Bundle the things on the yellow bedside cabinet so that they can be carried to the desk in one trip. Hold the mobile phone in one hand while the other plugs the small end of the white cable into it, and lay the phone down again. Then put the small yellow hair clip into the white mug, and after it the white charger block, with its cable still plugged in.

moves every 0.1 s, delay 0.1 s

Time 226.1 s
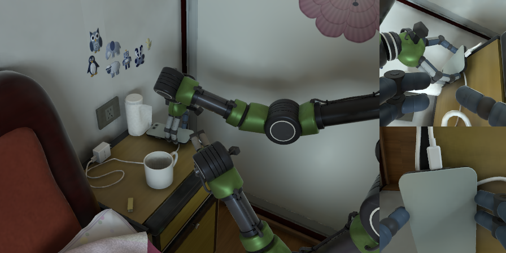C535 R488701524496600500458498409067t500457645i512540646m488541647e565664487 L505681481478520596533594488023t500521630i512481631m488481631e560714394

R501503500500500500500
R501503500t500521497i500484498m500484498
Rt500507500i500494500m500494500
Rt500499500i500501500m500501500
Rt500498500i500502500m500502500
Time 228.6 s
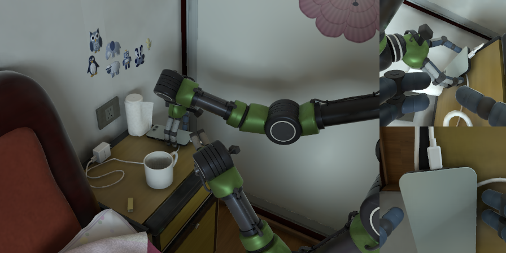C535 R488702524496600500458499409082t500450645i512548646m488549647e565664487 L505680481478520596533594488023t500521630i512481631m488481631e560714394

R501469499e498470500 L501470500e498473501
R501467499e498468500 L500467500e496471502
R501467500e498468500 L500467500e497471502
R501470500e499469501 L501470500e499472501
R501471500e499469501 L501471500e499472500
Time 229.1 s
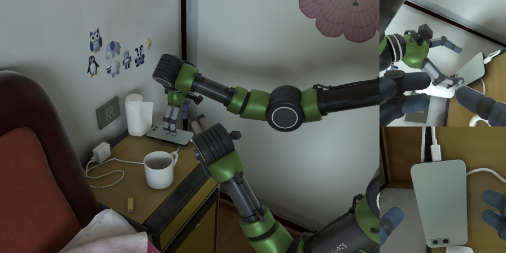C535 R488689524496600500458499409082t500450645i512548646m488549647e565653487 L505667481478520596533594488023t500521630i512481631m488481631e559703395

R501471500e499470500 L501471500e500472500
R501471500e499470500 L501472500e500472500
R502472500e499470500 L501472500e500473500
R502473499e499470500 L501473500e500473499
R502476499e500471500 L501476500e502473498
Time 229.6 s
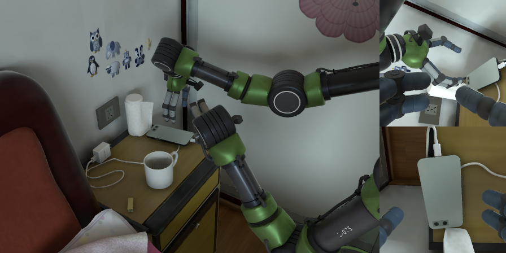C535 R488678524496600500458499409082t500450645i512548646m488549647e565641487 L505655481478520596533594488023t500521630i512481631m488481631e559691395

R501482499e500476500 L501482499e503478497
R501490500 L501490499
hold
hold
hold
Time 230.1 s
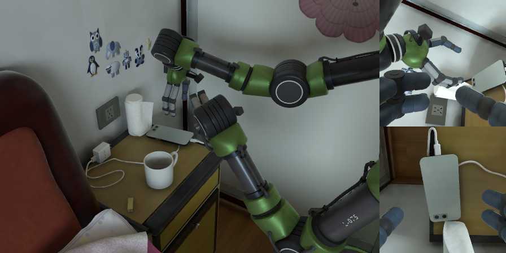C535 R488672524496600500458499409082t500450645i512548646m488549647e565633487 L505650481478520595533594487023t500521630i512481631m488481631e560683394

hold
hold
R502498500 L500499500500501501500m500499500
R505498502500498500500 L497503498500502504500t500502500i500498500m500498500
R510498506500497501500 L493507495500505508500
R519497511501495502500 L487515490498509515500
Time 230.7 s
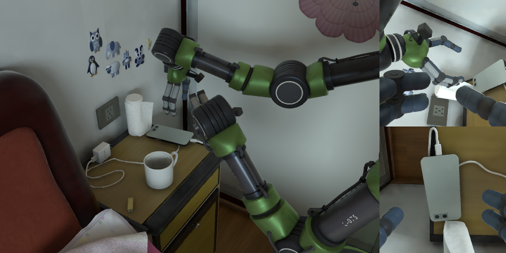C535 R488672524496600500459499409082t500450645i512549646m488549647e565634487 L504650481479520596530594487025t500521630i512480631m488480631e560683394

R527495515501493504500 L481520486496513521500
R534494518502491504500 L476525483493517526500
R538493518502490505500 L473527482490520527500
R539493517503490504500 L473527481486522526500
R540492515504491504500 L473526480483523525500
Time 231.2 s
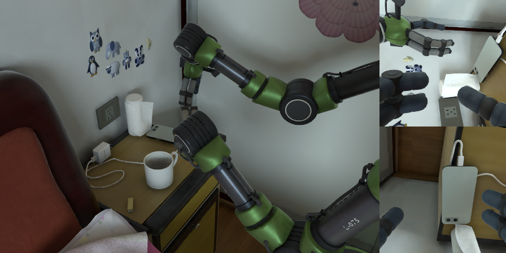C535 R500670531490599501470498405082t500450645i512549646m488549647e574649489 L496660475495523597495597476027t500523630i512479631m488479631e559683391

R539492513505491504500 L473524479481523524500
R537492511505492504500 L473523479479523523500
R530493508504493503500 L474521479478523522500
R522495506503495502500 L475521480477523521500
R513497503 L475520480477523520500
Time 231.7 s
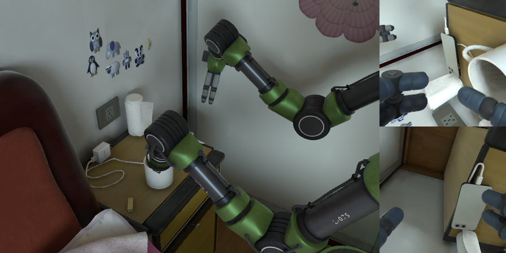C535 R515667536483598506482503402082t500450645i512549646m488549647e586662489 L484671466514551585452579461027t500523630i512479631m488479631e549678393

L476521481477523520500
L476520482476523520500
R501499500 L477521483476523519500
L477521484475523519500
L477522485475523518500
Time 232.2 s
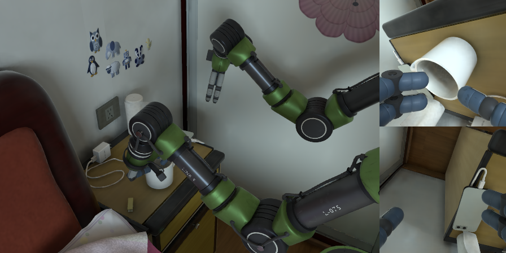C535 R517667536483598507483504401082t500450645i512549646m488549647e588664489 L474681458520580556420547461027t500523630i512479631m488479631e542673398

L476524485475523518500
L474525486475522517500
L473527486475521517500
L473527487476518516500
L478523489480514513500
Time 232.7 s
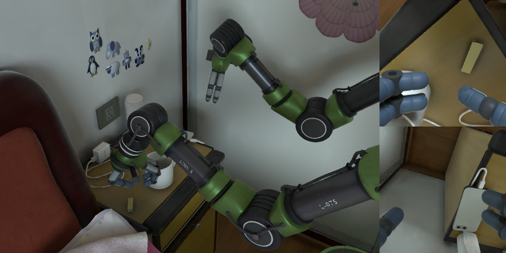C535 R517667536483598507483504401082t500450645i512549646m488549647e588664489 L462692451510598517403513480027t500523630i512479631m488479631e541671402

L484517492486509510500
L491510495492505506500
hold
hold
hold
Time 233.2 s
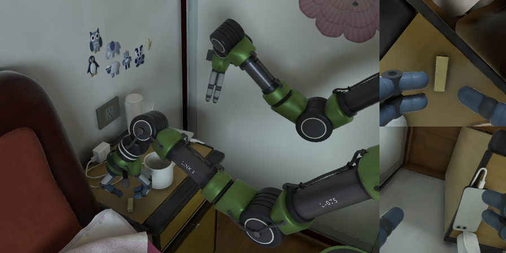C535 R517667536483598507483504401082t500450645i512549646m488549647e588664489 L456698448500600500400500490027t500523630i512479631m488479631e542671404

hold
Lt500500499
hold
R500499500
hold
L500499500
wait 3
L501503499t500501501
L502507498
L503513496
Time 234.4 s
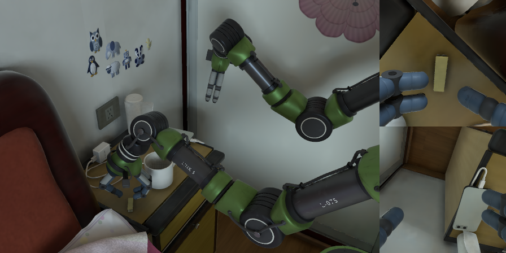C535 R517667536483598507483504401082t500450645i512549646m488549647e588664490 L456699448499600500400500490027t500523629i512479631m488479631e542671404

L503516496
L502517496500500499500
L501516497
L501513497
L501509498
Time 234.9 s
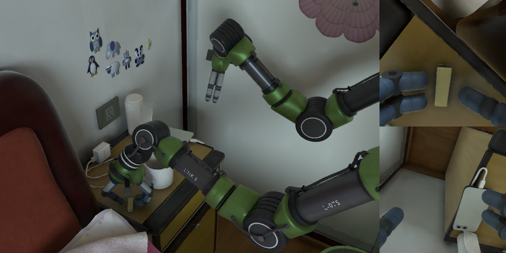C535 R517667536483598507483504401082t500450645i512549646m488549647e588664490 L457705447500600500400500491027t500523630i512479631m488479631e544673403

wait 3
L500500498
Lt500500499
Lt500495500i500505500m500504500
Lm500505500
Lt500495500i500505500m500505500
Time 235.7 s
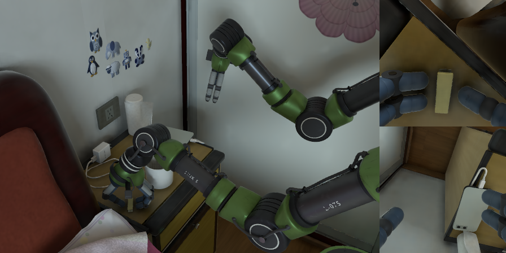C535 R517667536483598507483504401082t500450645i512549646m488549647e588664490 L457707447500600500400500491026t500522629i512479631m488479631e545673402

L500500499t500495500i500506500m500505500
L500500499500499500500t500495500i500505500m500505500
Lt500495500i500505500m500505500
R500500500 Lt500495500i500506500m500505500
Lt500499499i500501499m500501499
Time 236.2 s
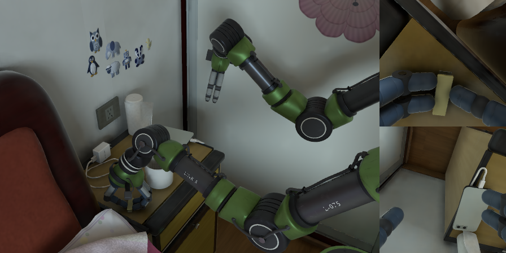C535 R517667536483598507483504401082t500450645i512549646m488549647e588664490 L457707446500600500400500491011t500515630i512487631m488486631e544673402

Lt500497497i500503497m500502498
L501501500t500496497
R501499499 Lt500497498i500502498
Li500502499
Lm500501500
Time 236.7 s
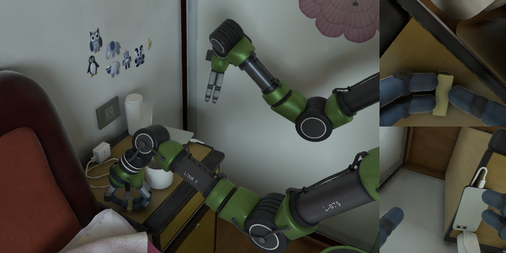C535 R517667536483598507483504401082t500450645i512549646m488549647e588664490 L457708446500600500400500490010t500514629i512487630m488487630e544673402

hold
hold
L501501500
hold
L501500500
Lm500502499
Li500503499
Lt500497498m500503499
hold
L500501499
Lm500502499
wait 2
L501497500
L501494500
L501488501
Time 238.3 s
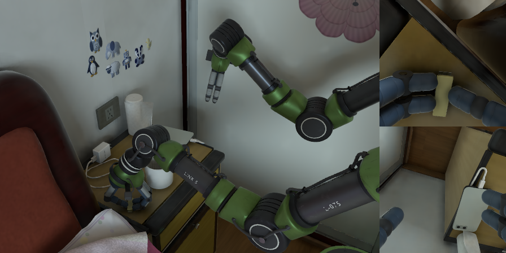C535 R517667536483598507483504401082t500450645i512549646m488549647e588664489 L457708446500600500400500490009t500514628i512487630m488487630e544673402

R501499500 L502481502498500500500t500498500m500501500
L505471507495500499500
L509463513491500498500
L513456521487500497500i500502499
L518453528483500497500
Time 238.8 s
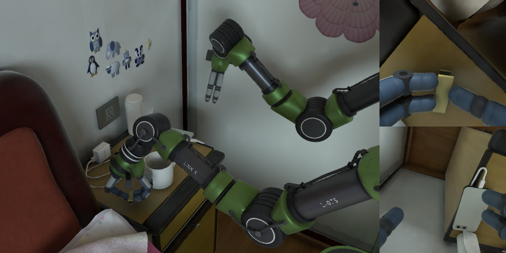C535 R517667536483598507483504401082t500450645i512549646m488549647e588664489 L458699448501600495400500490010t500514629i512487631m488487630e543670405

L523455534480499497500
L528462539478499498500
L532471542477500498500
L534479542478501499500
L529487535482501499500
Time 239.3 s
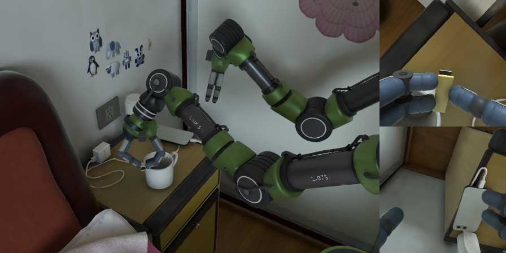C535 R517667536483598507483504401082t500450645i512549646m488549647e588664489 L468682462505594467401501489010t500514629i512487631m488487630e540657423

L522492525487501499500
L512496514
L506498506497500500500
hold
L501499499
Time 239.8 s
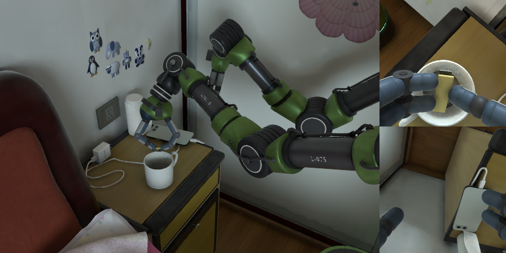C535 R517667536483598507483504401082t500450645i512549646m488549647e588664489 L476679472505587450400500490010t500514629i512487631m488487630e543648434

hold
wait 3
L500500498
hold
hold
hold
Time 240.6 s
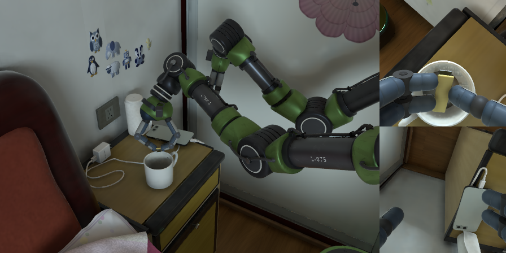C535 R517667536483598507483504401082t500450645i512549646m488549647e588664489 L476679472505587450400500490010t500514629i512487631m488487630e543649434

L501504499
L501509499
L501515499
L501518499
L501518499
L501515499
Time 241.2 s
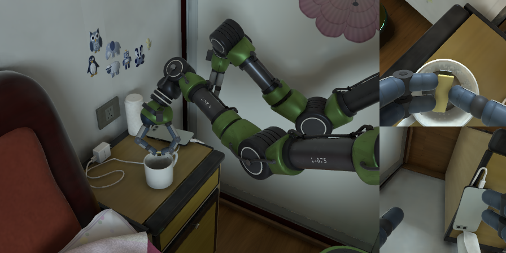C535 R517667536483598507483504401082t500450645i512549646m488549647e588664489 L476683472505587450400500490010t500514629i512487631m488487630e543650433

L501510499t500499500i500501500
Lt500501500i500499500m500499500
L500502499t500502500i500498500m500497500
Lt500504500i500496500m500496500
hold
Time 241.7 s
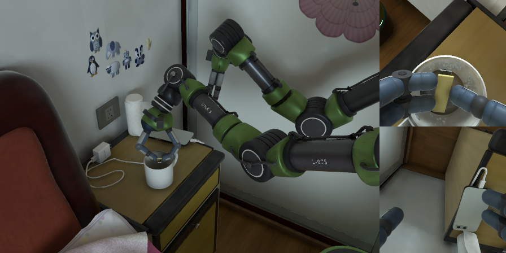C535 R517667536483598507483504401082t500450645i512549646m488549647e588664489 L476688472505587450400500490012t500515630i512486631m488486630e544651433

L501499500i500497500
hold
hold
hold
hold
hold
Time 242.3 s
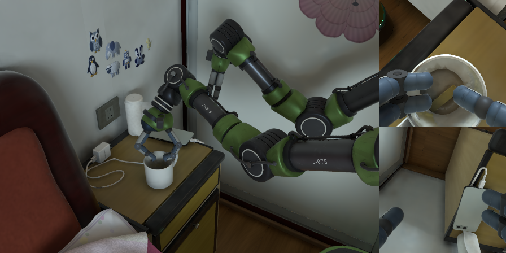C535 R517667536483598507483504401082t500450645i512549646m488549647e588664489 L476688472505587450400500490018t500518630i512483631m488483630e544651433

L500490499
L500481499
L500474499
L501474499
L501481499
hold
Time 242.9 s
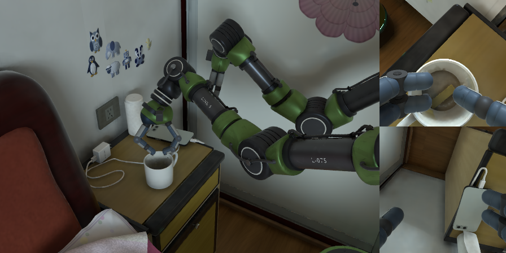C535 R517667536483598507483504401082t500450645i512549646m488549647e588664489 L476681472505587450400500490018t500518630i512483631m488483630e543649434

hold
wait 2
L501499499t500503502i500498502m500497502
Lt500515512i500486511m500486512
Lt500535518i500466518m500465518
Lt500548513i500456514m500456514
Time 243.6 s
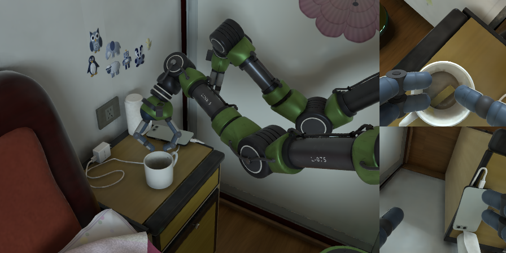C535 R517667536483598507483504401082t500450645i512549646m488549647e588664489 L476678472505587450400500490026t500522633i512479634m488479634e543649434

Lt500541505i500461506m500461506
hold
Lt500511498i500486498m500486498
Li500493498
hold
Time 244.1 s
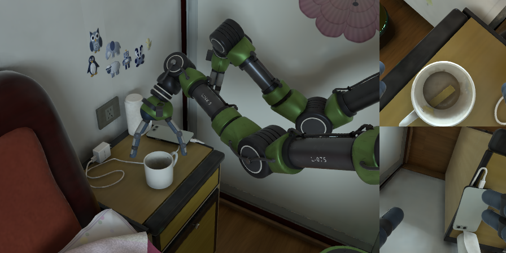C535 R517667536483598507483504401082t500450645i512549646m488549647e588664489 L476678472505587450400500490126t500574646i512430648m488430648e543649434

L499499499501499500500t500492499i500507499m500508499
L497499500504496501500t500488500i500511500m500512500
L494499501509490502500i500511499
L490500503515483504500t500489499i500511499m500510499
L486500505521476505500t500489500i500511500m500510500
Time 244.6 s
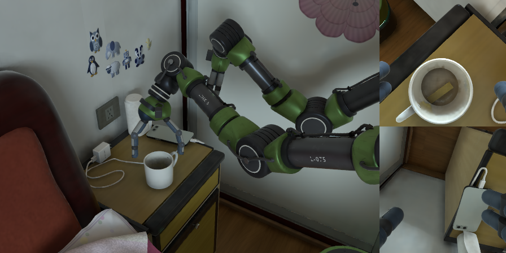C535 R517667536483598507483504401082t500450645i512549646m488549647e588664489 L475679472507590456401500483108t500563646i512438647m488438647e542648434

L483501507526470505500t500489500i500512500m500510500
L480501508528466505500t500488500i500513500m500511500
L480503508528463505500t500489500i500512500m500511500
L479503508527462504500t500489500i500512500m500511500
L479504508527461503500t500488500i500512500m500511500
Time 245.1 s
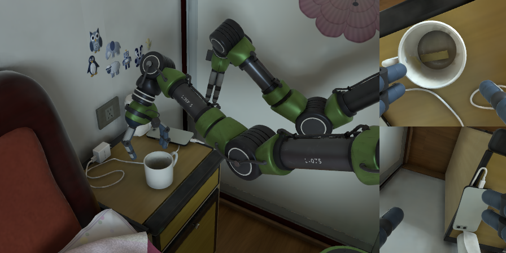C535 R517667536483598507483504401082t500450645i512549646m488549647e588664489 L468680477511599497419507442074t500546646i512456647m488454647e535646430

L479504509526460503500t500488500i500511500m500512500
L479504509525459502500t500495500i500505500m500510500
L479504509524459501500t500495500i500504500m500505500
L479505509523458500500
L479505510523458500500t500494499i500505499m500503499
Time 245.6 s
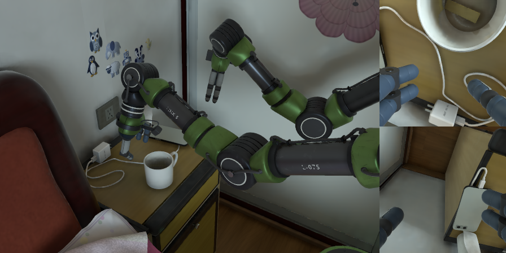C535 R517667536483598507483504401082t500450645i512549646m488549647e588664489 L458682482498593536463533413050t500534646i512467647m488467647e530647424

L479504510522458499500t500498500i500501500
L480503510522458498500m500502500
L481503509521458497500
L482503509521457496500
L482502508521457495500
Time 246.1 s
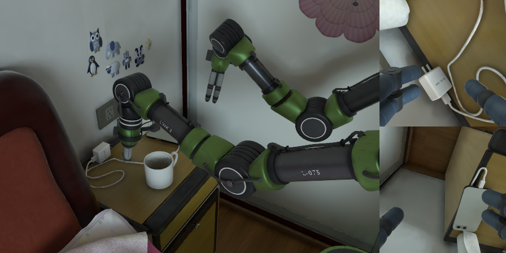C535 R517667536483598507483504401082t500450645i512549646m488549647e588664489 L449684487470579554518560422045t500532646i512469647m488469647e529650419

L483501508521458493500
L484501508521458492500
L486501507520458491500
L488500506520458491500
L489499505520458490500
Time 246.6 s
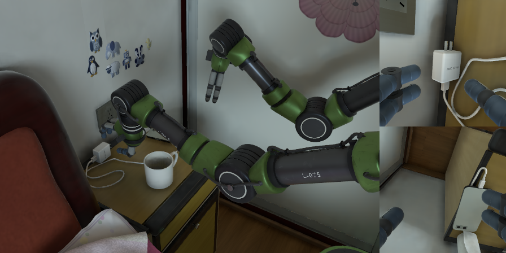C535 R517667536483598507483504401082t500450645i512549646m488549647e588664489 L441684490445568549561573469046t500532646i512469647m488469647e529651418

L491499504521459488500
L492499503521459487500
L493499502521460486500
L494499501520460485500
L495499500521461484500
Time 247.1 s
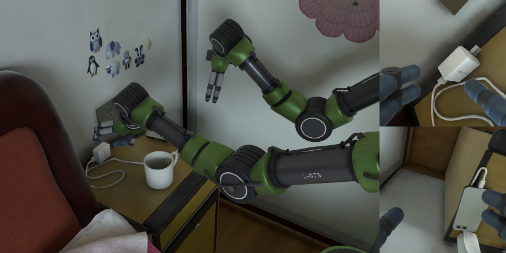C535 R517667536483598507483504401082t500450645i512549646m488549647e588664489 L436684492432567530574560532046t500532646i512469647m488469647e529651418

L496499499521461483500
L496500499521461482500
L497500499521462482500
L497500498521462481500
L497499498522463481500
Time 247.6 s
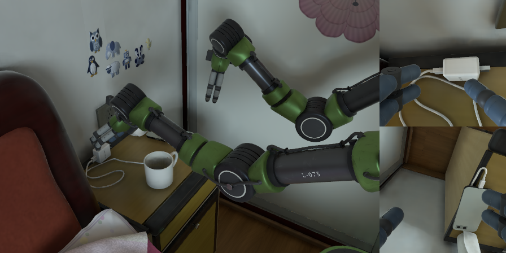C535 R517667536483598507483504401082t500450645i512549646m488549647e588664489 L434685491439578514551525583046t500532646i512469647m488469647e528650418

L497499498522463480500
L497500498523464480500
L497501498523464479500
L496501499523465479500
L496501500523465478500
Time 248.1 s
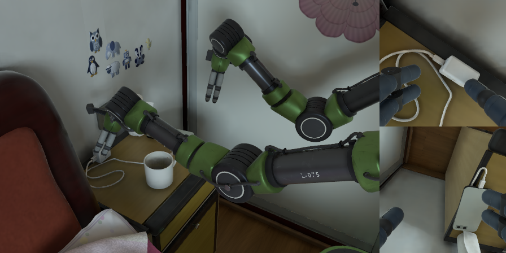C535 R517667536483598507483504401082t500450645i512549646m488549647e588664489 L433686491458590513501486599046t500532646i512469647m488469647e527650417

L495502500524466478500
L495504500525466478500
L494504501524468479500
L495504502522472481500
L495503502518477484500
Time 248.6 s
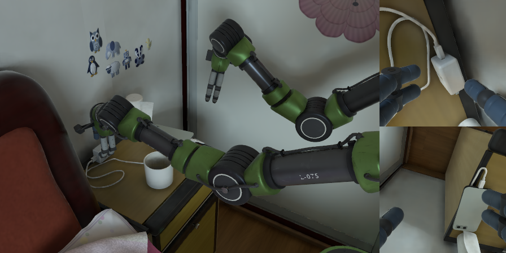C535 R517667536483598507483504401082t500450645i512549646m488549647e588664489 L431687491478593529447463576045t500532646i512469647m488469647e525649415

L497502501514483488500
L498501500509489493500
L500500500
hold
hold
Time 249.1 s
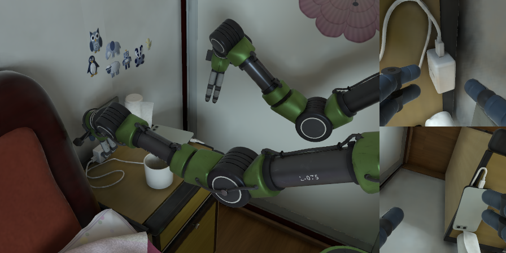C535 R517667536483598507483504401082t500450645i512549646m488549647e588664489 L429688492484590541428461557045t500532646i512469647m488469647e524649413

hold
hold
hold
L502499500
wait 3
L500501501
L499505503501499499500
L497509506501498499500
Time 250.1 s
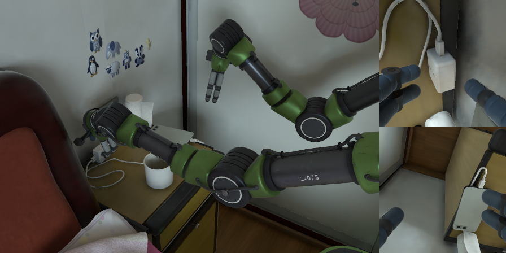C535 R517667536483598507483504401082t500450645i512549646m488549647e588664489 L430689493484590541428461558045t500532646i512469647m488469647e525650413

L496513507501497499500
L496515506
L498515505
L499514503
L500512502
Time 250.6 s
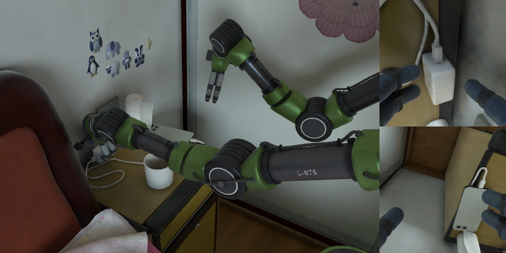C535 R517667536483598507483504401082t500450645i512549646m488549647e588664489 L428694495484590541426462555045t500532646i512469647m488469647e523645416

L500509501
L501506501
hold
L502500500
hold
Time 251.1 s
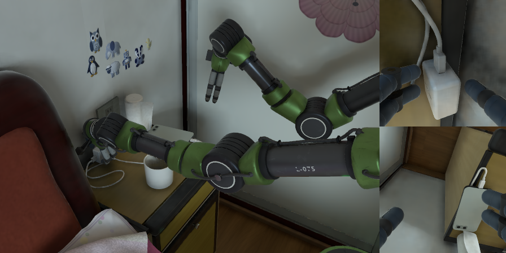C535 R517667536483598507483504401082t500450645i512549646m488549647e588664489 L427699496484590541426462555045t500532646i512469647m488469647e521642417

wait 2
Lt500495500i500504500m500505500
Li500505500
Lt500494500i500505500m500505500
Lt500494500i500505500m500505500
Lt500494500i500505500m500505500
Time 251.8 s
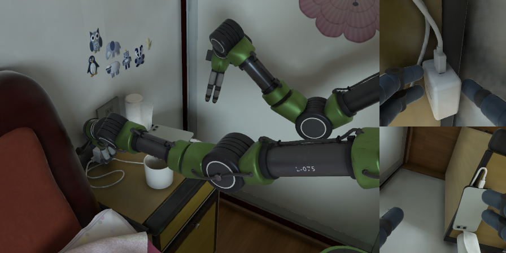C535 R517667536483598507483504401082t500450645i512549646m488549647e588664489 L427699496484590541426461555037t500527646i512473647m488474647e521642417

Lt500494500i500505500m500505500
Lt500500499i500500499m500505500
Lm500505500
Lt500496499i500503499m500502499
Lt500489497i500507499m500504498
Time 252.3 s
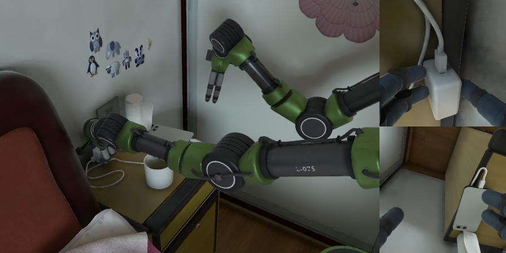C535 R517667536483598507483504401082t500450645i512549646m488549647e588664489 L427699496484590541426462555030t500524645i512475646m488479647e521642417

Lt500485496i500510498m500507497
Lt500485495i500511497m500510496
Lt500488496i500512497
Lm500511497
hold
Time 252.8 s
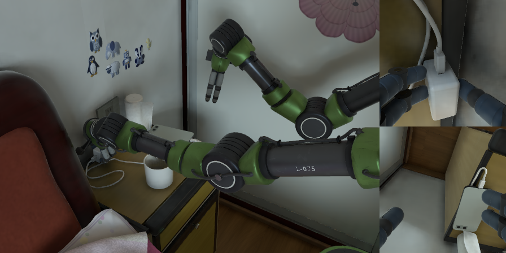C535 R517667536483598507483504401082t500450645i512549646m488549647e588664489 L427699496484590541426462555025t500520645i512476646m488479646e521642417

hold
L502497499
L502495499
L502491498
L502486498
L503483497
